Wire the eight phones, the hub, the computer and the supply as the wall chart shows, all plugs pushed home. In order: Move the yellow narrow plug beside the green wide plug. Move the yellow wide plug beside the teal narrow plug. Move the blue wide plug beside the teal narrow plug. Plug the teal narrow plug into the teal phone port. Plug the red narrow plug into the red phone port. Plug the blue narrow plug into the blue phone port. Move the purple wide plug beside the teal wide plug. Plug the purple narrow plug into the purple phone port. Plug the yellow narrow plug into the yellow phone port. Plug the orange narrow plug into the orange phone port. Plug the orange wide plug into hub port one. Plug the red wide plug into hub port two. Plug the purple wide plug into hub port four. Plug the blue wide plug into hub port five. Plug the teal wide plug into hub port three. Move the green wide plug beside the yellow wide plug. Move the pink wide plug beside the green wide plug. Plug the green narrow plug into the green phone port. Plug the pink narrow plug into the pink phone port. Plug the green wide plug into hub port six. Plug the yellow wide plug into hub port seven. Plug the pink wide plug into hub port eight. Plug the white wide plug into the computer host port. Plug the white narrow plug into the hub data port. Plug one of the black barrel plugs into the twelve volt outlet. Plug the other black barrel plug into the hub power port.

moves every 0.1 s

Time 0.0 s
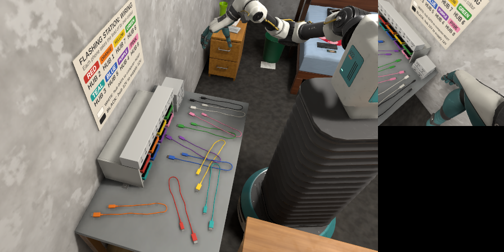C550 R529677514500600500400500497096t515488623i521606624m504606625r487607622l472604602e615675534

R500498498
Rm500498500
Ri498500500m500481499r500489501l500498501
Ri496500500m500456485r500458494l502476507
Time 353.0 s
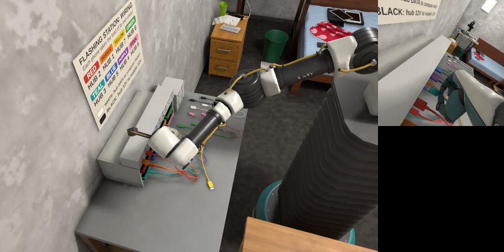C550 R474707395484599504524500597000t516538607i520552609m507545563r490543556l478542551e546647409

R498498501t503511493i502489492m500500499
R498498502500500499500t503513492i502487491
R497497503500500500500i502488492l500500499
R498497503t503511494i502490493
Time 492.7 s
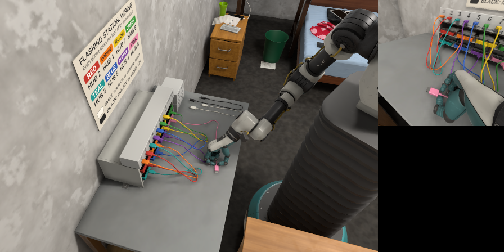C550 R526745400498588453400500504004t518533606i519560608m506543574r490540566l479539560e616686467

Rt499502500i500495500
Rt499497500i500495500
Ri500495500
Ri500496500
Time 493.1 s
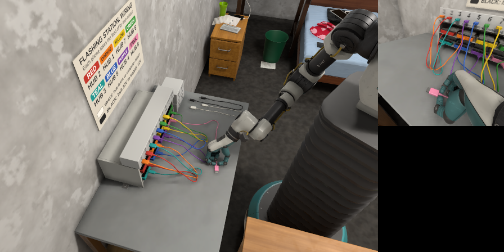C550 R526745400498588453400499504001t518532605i519554607m506543574r490540566l479539560e616686467

Rt500503500i501498499
Rt501511496i502492495m500500498r500500497l500500498
Rt501518491i503486490m500500497
Rt501518490i502485489m500500497r500500497l501500497
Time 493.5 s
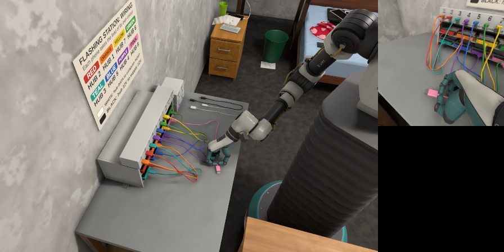C550 R526745400498588453400500504000t519536605i521552607m506543572r490540564l479539558e616686467

Rt502518489i502484488m500500497r500500497
Ri503483488m500500497r500500497l501501497
R500501500t502518489m500500497r500500497
R500496500t502519489m500500497r500500497l500500498
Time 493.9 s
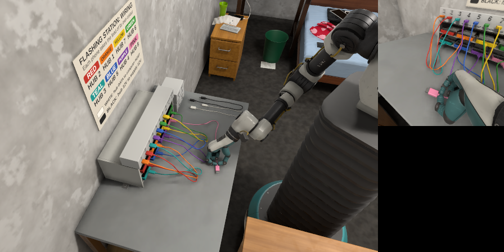C550 R526745400498588453400500504000t518536606i519552607m506543568r490540561l479540555e616686467

R501490500i504482487m500500497r500501497l500500498
R500480502500502500500t502518489i504483488m500500497l500500498
R499473505500505500500t502514492i503486491m500500497r500501498l500501498
R497471512500511500500t501510495i502490494r499501498l500501498
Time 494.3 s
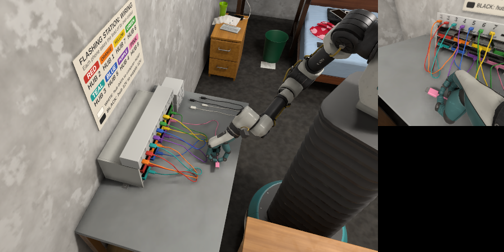C550 R526739401497588453400500506000t518537607i519551608m506544565r491541558l479540553e615683471

R496472518500516500500m500501498
R495475519500519500500t501512494i502490493r500501499l500501499
R495478517500521500500t501514492i502488491r500502499
R496480515501521500500t502516490i503486489m500501500
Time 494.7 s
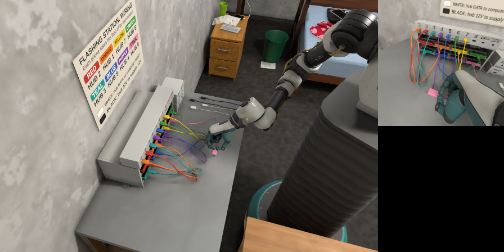C550 R524728409485588455406500533000t518536607i520551608m506544562r490542556l478541551e614680477

R495480515501521500500t502518489i503484488
R495481515500521500500t502520487i503483486
R495481515500521500500t503522486i505481485
R495480515501521500500
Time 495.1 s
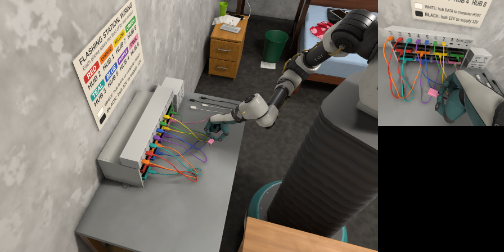C550 R521721416473588461418500557000t518537607i519551608m506545562r490543556l478542551e612680476

R495477514501521500500
R495469513501520500500t503522485i505481484
R493463511501519500500
R487471511501519499500
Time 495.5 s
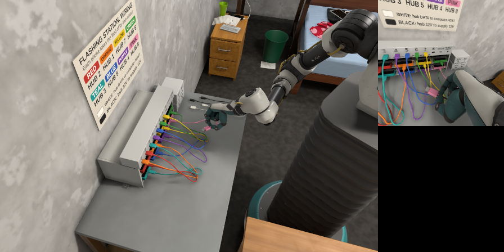C550 R518708423462588472441500581000t518537608i519551609m506545562r490543556l478542551e605680474

R480483512500521499500
R477493514500522500500
R477498514501522500500
R479500512501521500500t503520486i505482485
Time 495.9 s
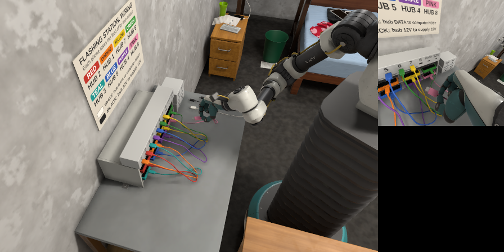C550 R510704429456588483465500594000t518537608i519551609m506545562r490543556l478542551e594681467

R480501510500520500500t502516490i504485489l500501500
R481502509500519500500t501511493i502489492m500500499r500501499l500501499
R483503507501519500500
R485504505501518501500m500500501
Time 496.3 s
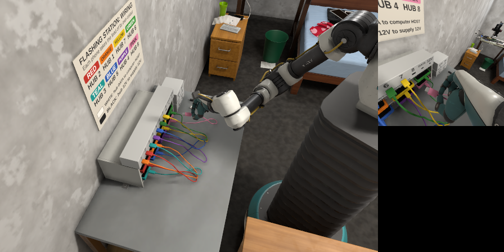C550 R501705435453588498497500600000t518537608i520551609m506545562r490544555l478543550e586682457

R485504504500518501500m500500501r500500501l500499501
R484505504500518501500
R483504505501516501500
R484503504501511500500
